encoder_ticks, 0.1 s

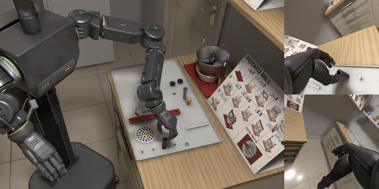R joints 142 87 -119 137 80 -80 51, 401 -300 318, 0 0 -100, 100 0 0, 81, tips 13 -10 103, 18 89 104, 3 90 105, -11 90 102, -24 88 86. L joints 74 41 -93 105 39 -67 74, 551 118 94, 0 0 -100, -100 5 0, 28, tips 12 -19 104, 20 -59 105, 5 -59 105, -8 -34 55, -18 -32 50. Torso joints 776. Base. Camera 848 -521 1012, -38 60 -70, 84 54 0
3660,3040,693,3612,2955,1140,2628,81,13,-10,103,18,89,104,3,90,105,-11,90,102,-24,88,86,2892,2509,992,3247,2491,1289,2891,28,12,-19,104,20,-59,105,5,-59,105,-8,-34,55,-18,-32,50,776,0,0,2048

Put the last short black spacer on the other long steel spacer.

3660,3040,693,3612,2955,1140,2628,81,13,-10,103,18,89,104,3,90,105,-11,90,102,-24,88,86,2880,2506,988,3239,2478,1298,2895,33,12,-16,104,20,-62,105,5,-62,105,-8,-34,56,-18,-32,49,776,0,0,2048
